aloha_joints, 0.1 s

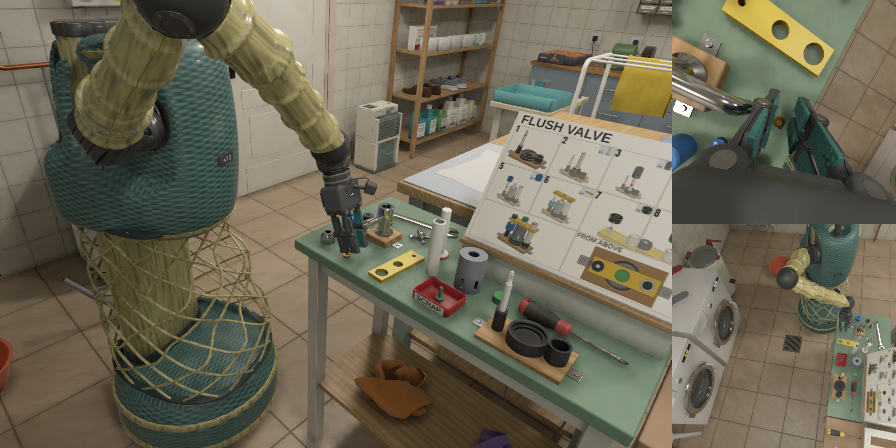R joints 129 24 46 132 82 55 114, 578 -50 44, 31 -6 -95, -18 -98 0, 22. Torso joints 515. Camera 880 -894 587, -33 81 -48, 92 40 3
[2.250, 0.411, 0.805, 2.305, 1.428, 0.958, 1.981, 0.20, 0.515]

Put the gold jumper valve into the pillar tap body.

[2.251, 0.411, 0.807, 2.304, 1.431, 0.959, 1.980, 0.00, 0.515]
